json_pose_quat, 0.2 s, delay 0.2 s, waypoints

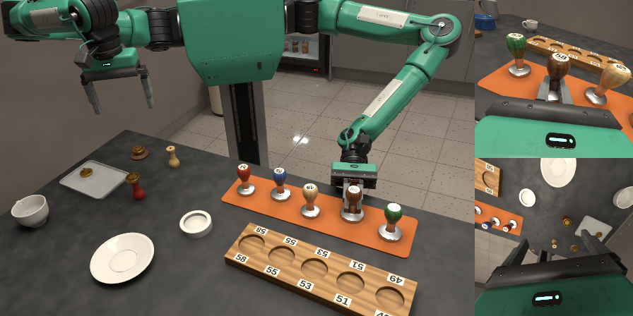R 575 -256 1170, 0 0 -100, 0 -100 0, 110. L 677 246 883, 93 -26 -25, -26 -96 1, 17. Camera 1359 23 1548, -81 -4 -58, 3 99 -11
{"right": {"position": [0.575, -0.256, 1.170], "rotation": [0.000, 1.000, 0.000, -0.001], "gripper": 0.110}, "left": {"position": [0.677, 0.246, 0.883], "rotation": [0.085, 0.784, -0.103, 0.606], "gripper": 0.017}}

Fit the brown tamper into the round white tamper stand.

{"left": {"position": [0.677, 0.246, 0.890], "rotation": [0.083, 0.787, -0.097, 0.603], "gripper": 0.000}}
